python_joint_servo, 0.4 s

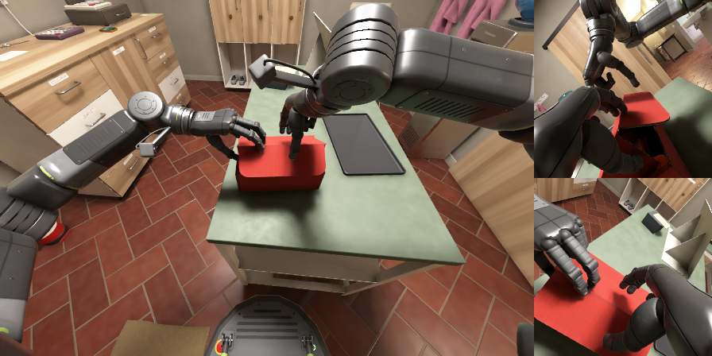R joints 116 34 -83 115 74 -84 79, 487 -48 179, -2 12 -99, 99 10 0, 72, tips 15 3 125, 23 90 125, 6 90 125, -10 40 66, -21 39 60. L joints 80 46 -63 95 140 -55 -67, 495 50 142, 0 -64 -77, 8 77 -64, 68, tips 16 -5 124, 24 -87 125, 6 -89 125, -10 -41 65, -21 -40 58. Torso joints 171. Base. Head 0 41. Camera 167 1 444, 62 0 -78, 1 -100 0
right.servo_j([2.028, 0.597, -1.444, 2.012, 1.298, -1.469, 1.377])
right.gripper.move(0.072)
right.move_thumb(0.015, 0.003, 0.125)
right.move_index(0.023, 0.090, 0.125)
right.move_middle(0.006, 0.090, 0.125)
right.move_ring(-0.010, 0.040, 0.066)
right.move_little(-0.021, 0.039, 0.060)
left.servo_j([1.398, 0.800, -1.103, 1.659, 2.444, -0.954, -1.167])
left.gripper.move(0.068)
left.move_thumb(0.016, -0.005, 0.124)
left.move_index(0.024, -0.087, 0.125)
left.move_middle(0.006, -0.089, 0.125)
left.move_ring(-0.010, -0.041, 0.065)
left.move_little(-0.021, -0.040, 0.058)
torso.move(0.171)
base.move(0.000, 0.000, 0.000)
head.move(0.005, 0.716)

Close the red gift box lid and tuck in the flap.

right.servo_j([2.005, 0.560, -1.474, 2.009, 1.269, -1.504, 1.457])
right.gripper.move(0.073)
right.move_index(0.023, 0.091, 0.125)
right.move_middle(0.006, 0.091, 0.125)
left.servo_j([1.397, 0.800, -1.103, 1.658, 2.444, -0.953, -1.168])
left.gripper.move(0.066)
left.move_thumb(0.015, -0.006, 0.124)
left.move_index(0.023, -0.086, 0.125)
left.move_middle(0.007, -0.087, 0.125)
left.move_little(-0.021, -0.040, 0.057)
head.move(0.003, 0.717)
